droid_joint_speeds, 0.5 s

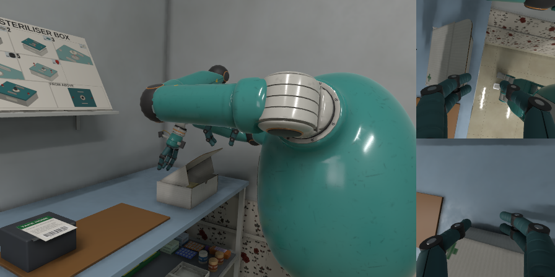R joints 68 29 -32 64 -122 84 -75, 636 -113 113, 25 28 -93, 32 -93 -19, 50, tips 0 -34 145, 12 33 147, -12 33 146. L joints 93 22 -54 99 -94 93 -73, 363 -118 252, 2 -27 -96, -97 -22 4, 50, tips 0 34 145, 12 -33 146, -12 -33 147. Torso joints 484. Base. Camera -129 742 398, 54 -83 -14, -84 -55 5

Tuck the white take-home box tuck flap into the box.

[-0.21, 0.04, -0.06, 0.19, -0.04, -0.11, 0.04, 0.60, 0.000, 0.000, 0.000, 0.000, 0.000, 0.000, 0.000, 0.000, 0.000, -0.06, -0.15, -0.09, -0.27, 0.06, -0.02, -0.14, 0.60, 0.000, 0.000, 0.000, 0.000, 0.000, 0.000, 0.000, 0.000, 0.000, 0.000, 0.000, 0.000, 0.000]
